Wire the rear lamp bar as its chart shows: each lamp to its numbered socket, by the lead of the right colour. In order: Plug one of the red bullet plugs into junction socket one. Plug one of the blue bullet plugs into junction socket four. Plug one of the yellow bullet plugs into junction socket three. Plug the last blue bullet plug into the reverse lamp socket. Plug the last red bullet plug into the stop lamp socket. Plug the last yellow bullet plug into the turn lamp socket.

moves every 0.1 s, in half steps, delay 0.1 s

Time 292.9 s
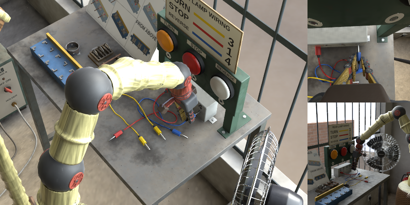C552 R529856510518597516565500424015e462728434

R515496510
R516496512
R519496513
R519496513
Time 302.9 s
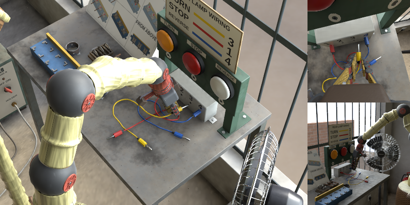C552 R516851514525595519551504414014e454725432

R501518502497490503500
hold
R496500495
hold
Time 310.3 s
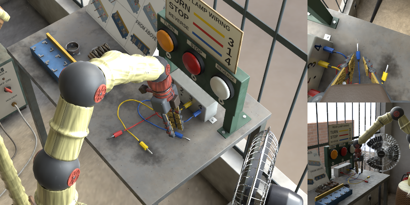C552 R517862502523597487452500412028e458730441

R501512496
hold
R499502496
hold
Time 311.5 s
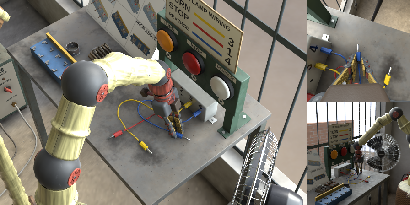C552 R518865501523597488452501412015e459731442

hold
hold
R494490487
R487478477500498500500
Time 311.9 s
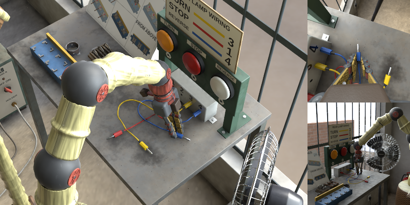C552 R517865501523597488452501412015e459731442

R477456465503488495500
R470442455505476488500
R472438454505464482500
R479442458503458480500
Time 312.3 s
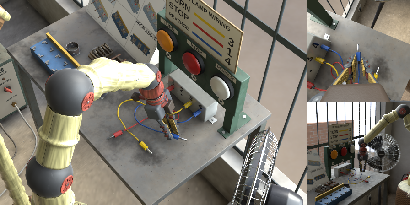C552 R513856494530595494464506407015e451725431

R495440470489454484500
R514436483474450489500
R537442504463448496500
R552454520458450500500
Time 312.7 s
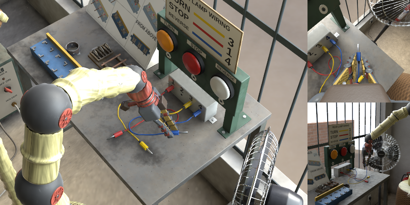C552 R513843488541591497499497400015e442721417

R559468528457454504500
R559476528458454506500
R560478526460452506500
R560480526463452503500
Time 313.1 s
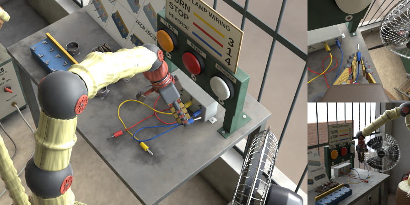C552 R525837495541590483535468412014e449723427

R560480526474458497500
R557482525486466494500
R543486518494480495500
R526490511
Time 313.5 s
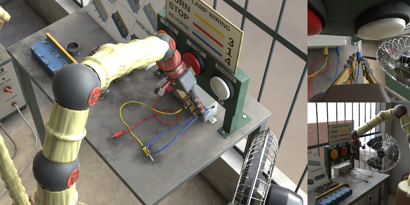C552 R538834501547586480556454432014e455726435

R512494505
hold
R499496496
hold
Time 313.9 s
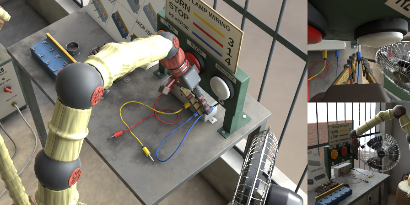C552 R540833502548586481557453432014e456727437

hold
hold
R506496500500498500500
R512494505500496500500
R512494507
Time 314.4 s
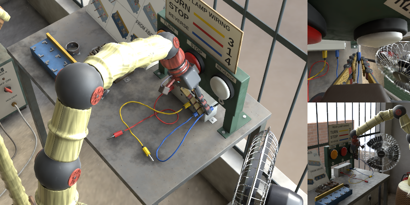C552 R540833502548586481557453432014e456727437

R513496509
R513496509
R513496509
R513496509
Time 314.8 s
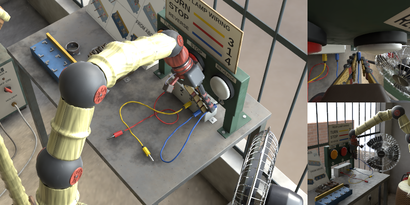C552 R544833504548586481558453433014e458728439

R515496510
R518496511
R519496513
R521496515
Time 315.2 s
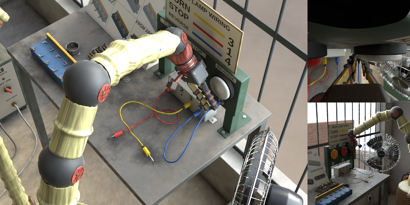C552 R546833506547586481558453433014e461730441

R524496516
R518496511
hold
R507496502
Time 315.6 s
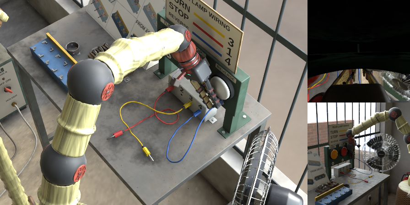C552 R549833509547586480558453433014e463731444

R504496499
hold
hold
R504496499503498497514
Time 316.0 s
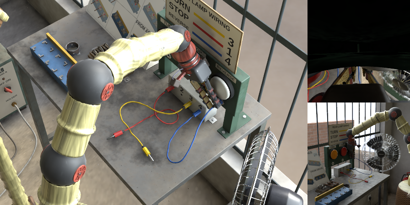C552 R549833509547586481558453433014e462731443

hold
hold
R504494499501500498500
hold
